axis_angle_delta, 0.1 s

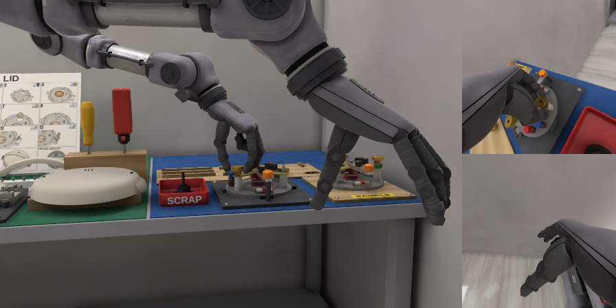R 622 -8 113, 0 0 -100, 100 0 0, 96, tips 15 -12 123, 26 105 124, 5 106 125, -16 106 122, -40 102 103. L 344 409 61, -1 -1 -100, -100 4 1, 28, tips 15 -25 124, 22 -68 126, 5 -68 125, -11 -40 66, -27 -38 59. Base. Camera 627 -523 253, -30 94 -17, 95 30 -1

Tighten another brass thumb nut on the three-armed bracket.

right position: 0.0 0.0 0.0; rotation: -0.33 -0.94 -0.10 0.1
left position: 0.1 -0.1 0.0; rotation: 0.03 -0.02 1.00 26.2; gripper: 2.8; thumb: 0.0 0.1 0.0; index: 0.0 0.0 0.0; middle: 0.0 0.0 0.0; ring: 0.0 0.0 0.0; little: 0.0 0.0 0.0
base: 0.0 0.0 0.0
